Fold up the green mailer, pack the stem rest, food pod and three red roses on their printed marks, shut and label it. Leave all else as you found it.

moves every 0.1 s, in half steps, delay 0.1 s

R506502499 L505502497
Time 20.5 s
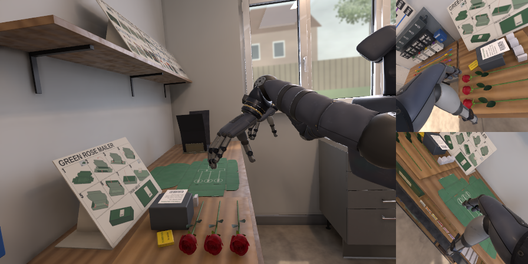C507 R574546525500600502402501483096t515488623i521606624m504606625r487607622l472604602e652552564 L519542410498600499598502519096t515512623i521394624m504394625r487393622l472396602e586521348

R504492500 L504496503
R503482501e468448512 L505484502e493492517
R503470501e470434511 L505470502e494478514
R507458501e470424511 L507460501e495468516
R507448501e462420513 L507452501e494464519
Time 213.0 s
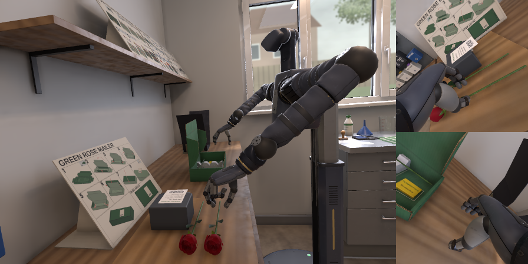C507 R535571646492600501401492514080t515499624i521594625m504594625r488594622l472595607e625487679 L509577423483598503597518486024t515472624i524434625m506433625r490460566l479461560e601484404

hold
hold
L492520502
L487540505
L488540504498500501500
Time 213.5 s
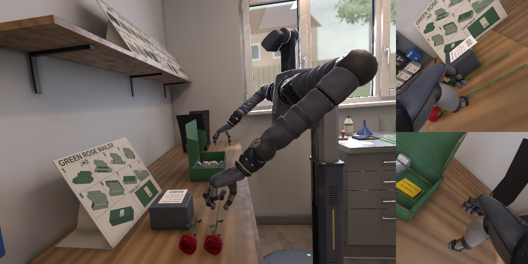C507 R535571647491600501401491514080t515499624i521594625m504594625r488594622l472595607e625487679 L508582424483598503597518486024t515472624i524434625m506433625r490460566l479461560e600489404

L492534502
L496530500
L498526501
L500516500
hold
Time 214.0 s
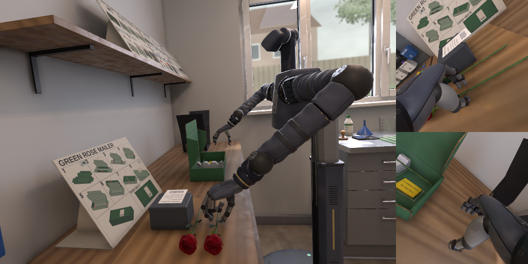C507 R535571647492600501401491514080t515499624i521594625m504594625r488594622l472595607e625487679 L507589424482598502597518486024t515472624i524434625m506433625r490460566l479461560e598495403

hold
Lt500497500i500503500m500504500
Li500504500m500505500
Lt500497500i500504500m500505500
Lt500497500i500504500m500505500
Li500504500m500505500
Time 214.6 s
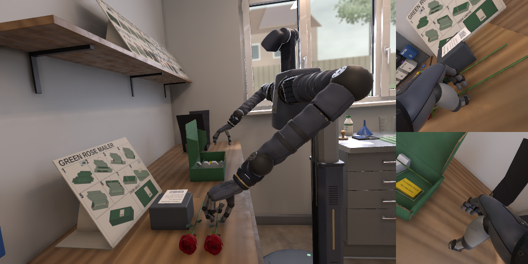C507 R535571647492600501401491514080t515499624i521594625m504594625r488594622l472595607e625487679 L507590424482598502597518486016t515469624i524438625m506439625r490460566l479461560e598495403

Lt500497500i500504500m500505500
Lt500497500i500504500m500505500
Lt500497500i500504500m500505500
Lt500497500i500505500m500505500
Lt500497501i500505500m500504500
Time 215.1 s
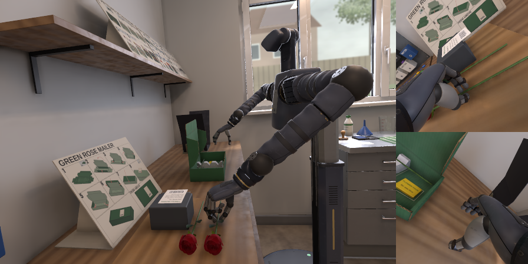C507 R535571647492600501401491514080t515499624i521594625m504594625r488594622l472595607e625487679 L507590424482598502597518486005t515465624i524445625m506446626r490460566l479461560e598495403

Lt500501500i500505500m500500499
Lt500497499i499501499m500503498
Lt501490496i499503498m500505497r500500497l500500498
Lt501483494i498505497m499508496
L500498500r500500497l501500497
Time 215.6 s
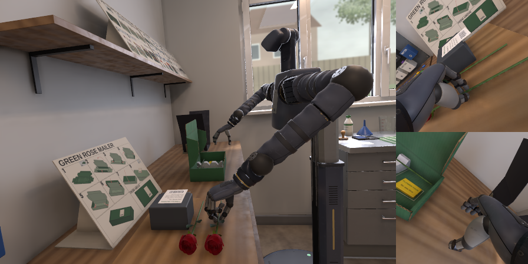C507 R535571647492600501401491514080t515499624i521594625m504594625r488594622l472595607e625487679 L507590424482598502597518486001t515463624i523447625m506448625r490460564l479461558e598495403

L500488500i499506498r500500497l501500497
L502476499m500508496r500500497
L506462499i499507497r500500497l500500498
L511448499r500500497l500500498
L513440500
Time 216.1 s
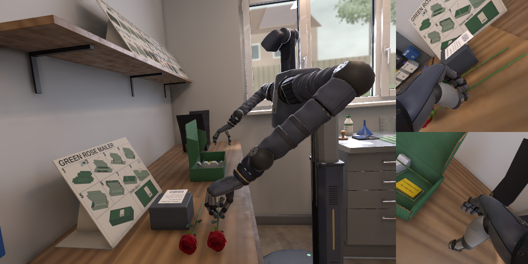C507 R535571646492600501401492514080t515499624i521594625m504594625r488594622l472595607e625487679 L508583424482598502597518486000t515463624i524448625m506448625r491460560l479461555e600488404

L511440499i498506498r500499497l500499498
L506462499
hold
Lr499499499l500499498
hold
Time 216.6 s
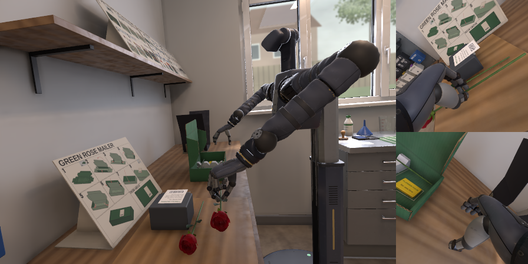C507 R535572647492600501401492514080t515499624i521594625m504594625r488594622l472595607e625487679 L510573423482598502597518486000t515463624i523447625m506448625r490459557l479459552e602480405

L500500500
Lr500499499l500499499
L500498525500500496500e497506499
L498496569498502492500e487512498
L495494598499502489500e476520497
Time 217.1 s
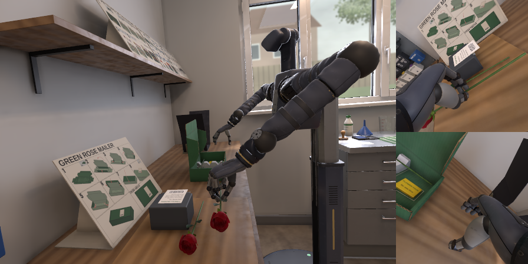C507 R535571646492600501401491514080t515499624i521594625m504594625r488594622l472595607e625487679 L510573427484599502598516486000t515463624i523447625m506448625r490458556l478458551e601482404

L495494607499500489500e469530496
L495494607499500489500
L494494605498502488500
L496494604498502488500
L497494606499502489500
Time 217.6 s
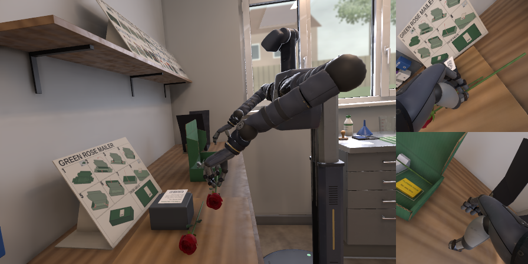C507 R535571647492600501401491514080t515499624i521594625m504594625r488594622l472595607e625487679 L508571457495600501599505485000t515463624i523447625m506448625r490458556l478458550e588492404

L497494606499502489500
L495494607498500488500
L494496605498500488500
L496496604499502489500e404558550
L498496605499502489500e404548557
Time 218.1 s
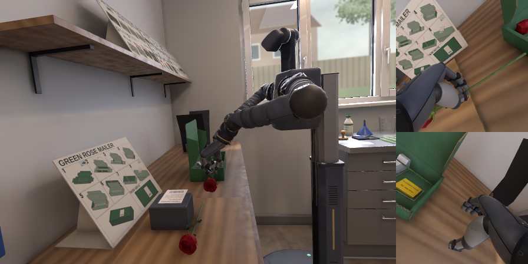C507 R535571647492600501401491514080t515499624i521594625m504594625r488594622l472595607e625487679 L507570486506600500598494484000t515463624i523447625m506448625r490458556l478458550e564510413

L503496605498500492500
L507498605499500494500
L512498604500500496500
L514498604498500496500
L515500603e432530594
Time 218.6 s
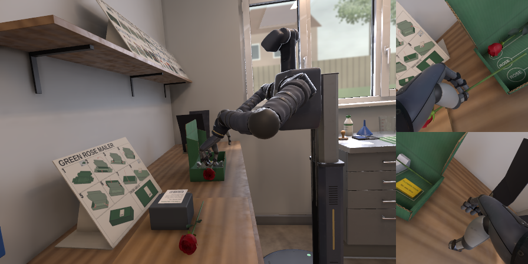C507 R535571647492600501401492514080t515499624i521594625m504594625r488594622l472595607e625487679 L509569515513599499598487484000t515463624i523447625m506448625r490458556l478458550e541523434

L515500603501502497500
L515500603500502496500
L516502604
L518502603501500497500
L518502603500500496500e472510607
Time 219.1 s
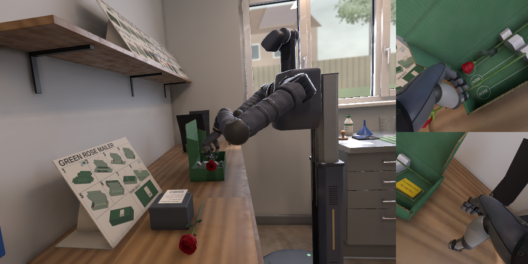C507 R535571647492600501401492514080t515499624i521594625m504594625r488594622l472595607e625487679 L513569544516599498597484483000t515463624i523447625m506448625r490458556l478458550e528529463

L518502603e480506608
L518502603501500497500e488504606
L519502601500500496500
L517512584
L513536554
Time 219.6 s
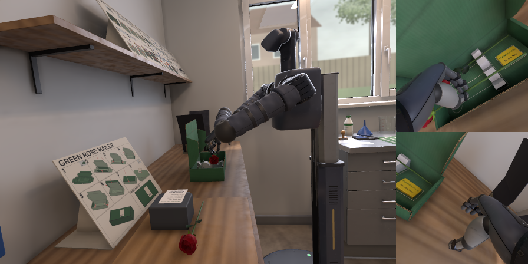C507 R535572647492600501401492514080t515499624i521594625m504594625r488594622l472595607e625487679 L518570573520598497596480483000t515463624i523447625m506448625r490458556l478458550e525531491

L507538526
L501518506
L499504498502500499500
Lm499507497r500499500
hold
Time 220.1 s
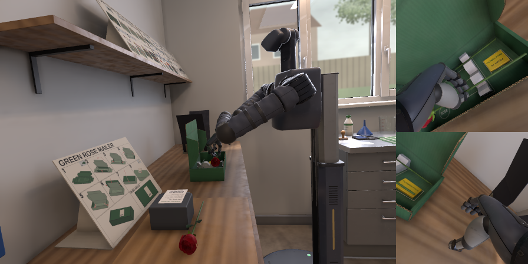C507 R535571646492600501401491514080t515499624i521594625m504594625r488594622l472595607e625487679 L520576578521598498596479483000t515463624i523447625m506448625r490458556l478458550e526533494

L502514499498498501500
L502538499496496502500
L502550499
L500550500e509514500
L500544500
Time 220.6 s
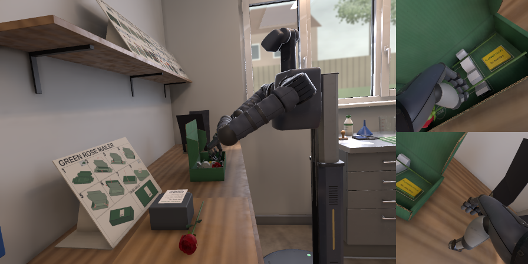C507 R535571647492600501401491514080t515499624i521594625m504594625r488594622l472595607e625487679 L520585578520598497597480485000t515463624i523447625m506448625r490457556l478458550e529537494

L500532500
L501520497t501492498i500503499m500504499
Lt500500501i500501500m500501500
Lt500502500i500498500m500498500
Lt500503500i500497500m500497500
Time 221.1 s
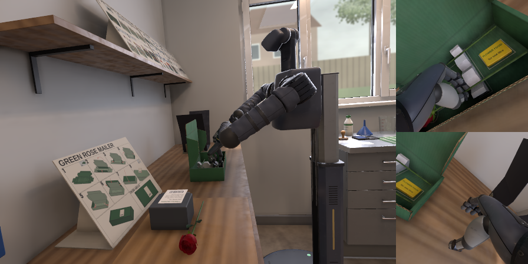C507 R535571647491600501401491514080t515499624i521594625m504594625r488594622l472595607e625487679 L520591578520598497597480485003t515465624i523447625m506447626r490457556l478458550e530538494

Lt500503499i500496500m500496500
Lt500504500i500493500m500491500r500501502l500501501
Lt500502500i500494500r500503503l501502505
Li500495500r500502506l500502504
Lr500501504l501502506
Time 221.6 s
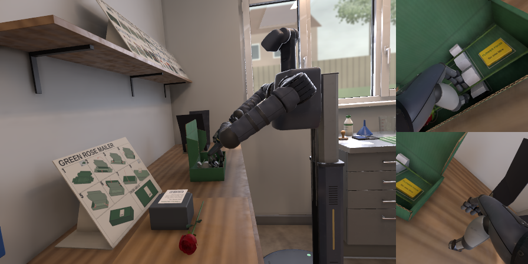C507 R535571647492600501401491514080t515499624i521594625m504594625r488594622l472595607e625487679 L520591578520598497597480485015t515468624i523440625m506438626r490459558l478460553e530539494

Lr500500502
Lr500500502l501500504
Lr500500502l500500502
hold
Lt500501500r500500502l500500501
Lr500500502
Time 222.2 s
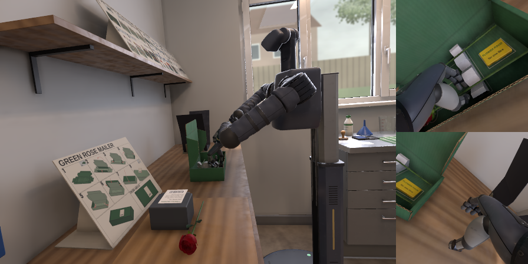C507 R535571647492600501401491514080t515499624i521594625m504594625r488594622l472595607e625487679 L520591578520598497597480485016t515468624i523438625m506437626r490459564l479461559e530539494

L498488501
L496468502r500500502
L491464500506498503500
L480480497515498510500
L474496493521498514500
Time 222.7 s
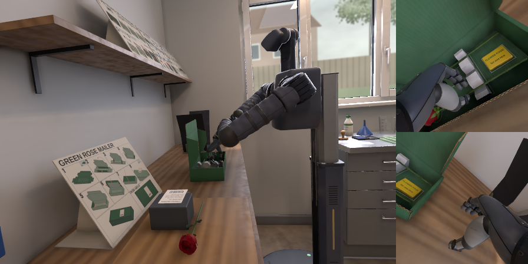C507 R535572647491600501401491514080t515499624i521594625m504594625r488594622l472595607e625487679 L516585578515599504598486484017t515469624i523438625m506437626r490460566l479461560e529537492

L477508494521498514500
L481520499515500510500
L486532503e505508493
L492534506e504506503
L496524509
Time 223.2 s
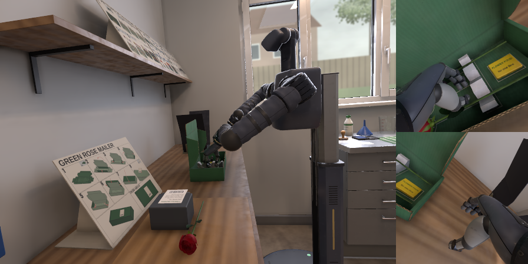C507 R535571647492600501401491514080t515499624i521594625m504594625r488594622l472595607e625487679 L512591578509599513598493484017t515469624i523438625m506437626r490460566l479461560e530540487

L498512510
L501504511
L502502508
Lm501500500
hold
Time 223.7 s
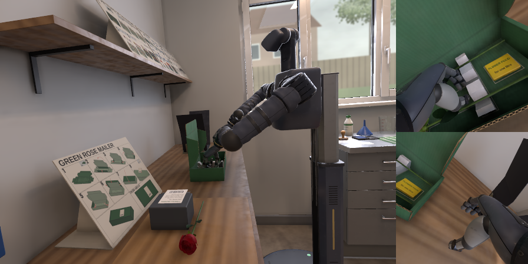C507 R535571647491600501401491514080t515499624i521594625m504594625r488594622l472595607e625487679 L512593581509599513598493484017t515469624i523438625m506438625r490460566l479461560e531541489

hold
L501478493
L506452486
L519428481
L532414474t500505500i500495500m500495500e481470485
L528426454e482470466
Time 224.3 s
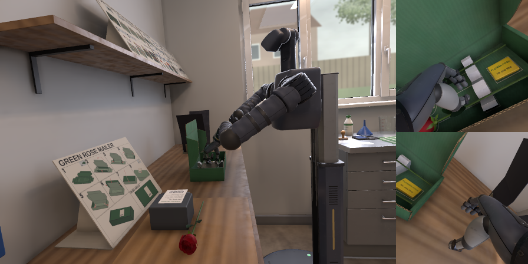C507 R535572647492600501401492514080t515499624i521594625m504594625r488594622l472595607e625487679 L516578576509599513598494484019t515470624i523437625m507437625r490460566l479461560e528536485

L517452430498498501500e493480443
L505474410e502486418
L497488395496500502500e511488400
L493496388e519484390
L494496390496500502500e527478389
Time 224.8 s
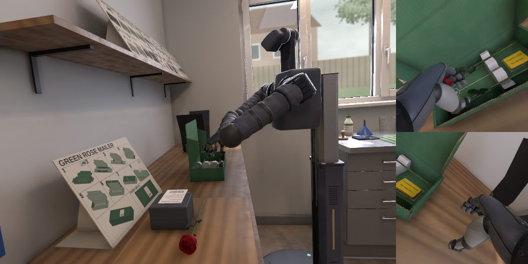C507 R535572646492600501401492514080t515499624i521594625m504594625r488594622l472595607e625487679 L517571551507599511599495485026t515474624i523433625m507433625r490460566l479461560e529532462

L493496391496500502500e536474391
L489498393e545468393
L486500392498500501500e556462392
L485500393496500502500
L485500393496500502500
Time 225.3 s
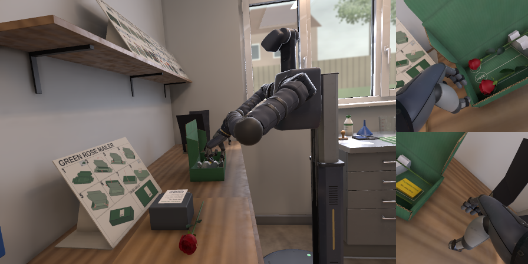C507 R535571647492600501401491514080t515499624i521594625m504594625r488594622l472595607e625487679 L515570524505599509599496485026t515474624i523433625m507433625r490460566l479461560e543522432

L485500393
L484500391498500501500
L482500392497500504500
L478500394
L477500395496498502500
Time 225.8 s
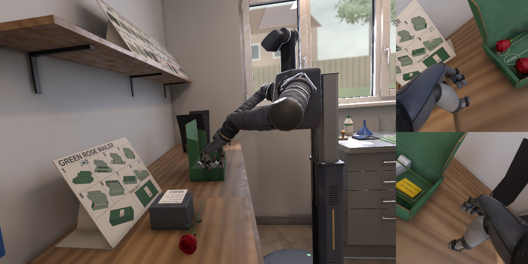C507 R535571646491600501401491514080t515499624i521594625m504594625r488594622l472595607e625487679 L510570494503600507599498485026t515474624i523433625m507433625r490460566l479461560e567508411

L477500395
L477500395499500503500
L476500393499500503500
L476500393496500502500
L477500395496500502500
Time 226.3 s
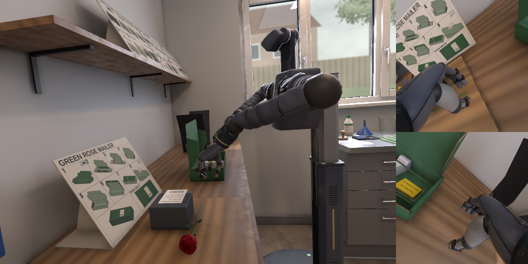C507 R535571647491600501401491514080t515499624i521594625m504594625r488594622l472595607e625487679 L504570464501600505599500485026t515474624i523433625m507433625r490460566l479461560e584496405

L477500395
L476500393499500503500
L476500393497500504500
L478500394
L477500395496498502500e508500498
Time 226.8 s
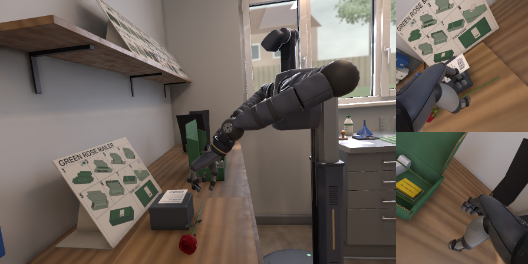C507 R535571647491600501401491514080t515499624i521594625m504594625r488594622l472595607e625487679 L497570435499600503599501485026t515474624i523433625m507433625r490460566l479461560e590490404

L476500393e502506499
L477502395497500504500e495510498
L477518397
L479530407496500502500
L487522446
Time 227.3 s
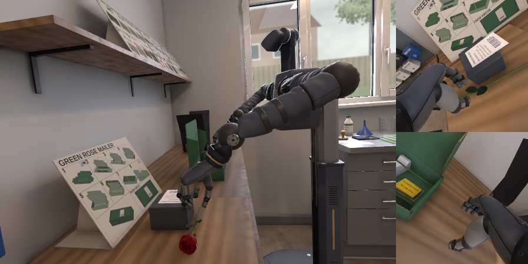C507 R535571647491600501401491514080t515499624i521594625m504594625r488594622l472595607e625487679 L491573405497600502599503486026t515474624i523433625m507433625r490460566l479461560e587494404

L496506484
hold
L503498501
hold
hold
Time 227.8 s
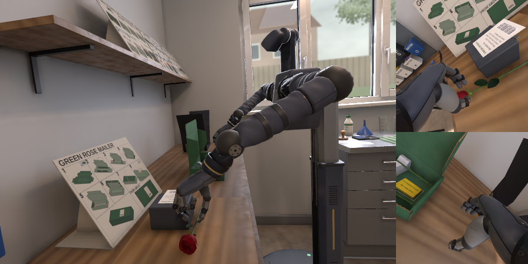C507 R535571647491600501401491514080t515499624i521594625m504594625r488594622l472595607e625487679 L490574401497600500599503486026t515474624i523433625m507433625r490460566l479461560e586495404

hold
hold
L495520503
L488542504
L486546503
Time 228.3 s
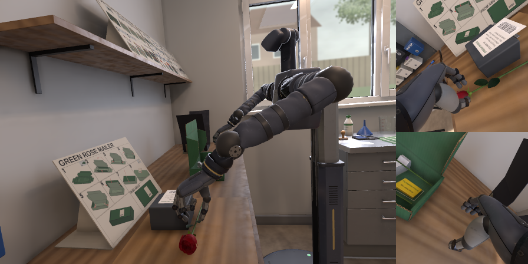C507 R535571647491600501401491514080t515499624i521594625m504594625r488594622l472595607e625487679 L488579401497600500599503486026t515474624i523433625m507433625r490460566l479461560e584497405

L488540499
L496534500
L501528502
L502516499
hold
